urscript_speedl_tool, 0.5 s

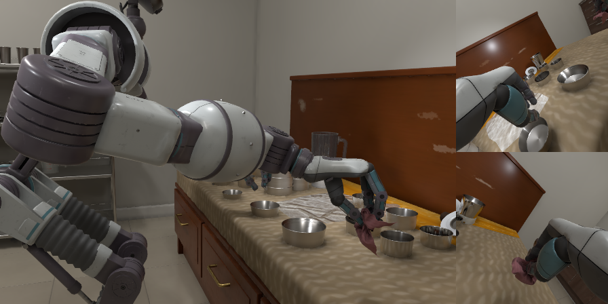R 300 256 792, 49 86 -11, 84 -51 -18, 0, tips 19 39 152, 29 57 153, 6 58 153. L 112 325 1343, 38 92 -9, -89 39 24, 14, tips 22 -41 154, 29 -75 155, 5 -75 155. Base. Camera 1012, 0 16 99, 100 -1 0

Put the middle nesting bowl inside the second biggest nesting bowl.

speedl(in_tool([0.000, 0.000, 0.000, 0.00, 0.00, 0.01]), a=5) # right
rq_move(255) # right
set_thumb([0.000, 0.000, 0.000]) # right
set_index([0.000, 0.000, 0.000]) # right
set_middle([0.000, 0.000, 0.000]) # right
speedl(in_tool([-0.089, 0.059, -0.031, 0.14, -0.05, -0.17]), a=5) # left
rq_move(226) # left
set_thumb([0.000, 0.000, 0.000]) # left
set_index([0.000, 0.000, 0.000]) # left
set_middle([0.000, 0.000, 0.000]) # left
set_base([0.000, 0.000, 0.000])
